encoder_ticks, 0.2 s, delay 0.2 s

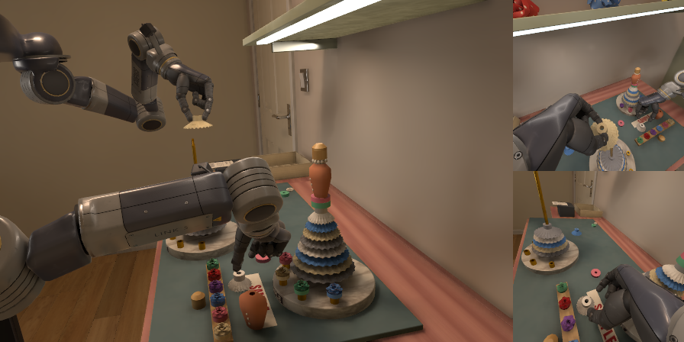R joints 57 53 -72 72 91 -78 -35, 492 -214 914, -31 29 -91, 68 74 0, 20, tips 15 22 124, 15 71 125, 6 43 74, -10 40 66, -22 39 59. L joints 36 70 -55 118 62 -89 70, 441 29 1156, -5 -49 -87, -99 11 0, 8, tips 15 -30 124, 15 -61 126, 7 -45 63, -10 -43 56, -22 -42 51. Torso joints 630. Base. Camera 422 -805 1245, 16 95 -27, 98 -19 -7
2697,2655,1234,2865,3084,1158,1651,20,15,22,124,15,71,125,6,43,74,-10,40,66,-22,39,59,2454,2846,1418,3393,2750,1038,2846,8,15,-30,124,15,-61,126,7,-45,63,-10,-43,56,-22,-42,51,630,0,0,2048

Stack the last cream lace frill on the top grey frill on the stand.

2697,2655,1234,2866,3083,1159,1653,20,16,22,124,15,71,125,6,44,74,-10,41,65,-21,39,59,2447,2818,1397,3419,2743,1051,2838,0,15,-33,123,16,-56,125,6,-45,66,-10,-42,58,-21,-41,53,630,0,0,2048
